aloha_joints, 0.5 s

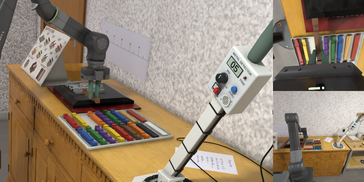R joints -10 35 84 0 61 -81, 559 20 104, 0 0 -100, 100 2 0, 15. Torso joints 443. Base. Camera -39 -1327 559, 49 83 -27, 87 -48 10
[-0.173, 0.603, 1.475, -0.005, 1.062, -1.417, 0.14, 0.443, 0.000, 0.000, 0.000]

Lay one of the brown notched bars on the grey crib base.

[-0.381, 0.746, 1.153, 0.000, 1.238, -1.212, 0.08, 0.443, 0.000, 0.000, 0.000]
